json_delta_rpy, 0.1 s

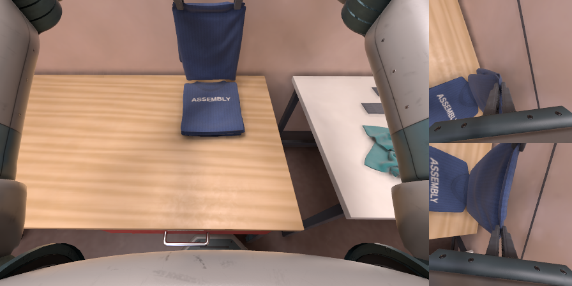R 931 -86 1192, 65 1 -76, 76 6 65, 7. L 930 128 1191, 65 -3 -76, 75 -13 64, 7. Base. Head 0 55. Camera 131 1 1430, 57 0 -82, 0 -100 0

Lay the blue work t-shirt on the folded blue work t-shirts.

{"right": {"position": {"x": -9.7, "y": -0.6, "z": -7.9}, "grip": 0.03}, "left": {"position": {"x": -10.0, "y": -0.7, "z": -7.6}}}
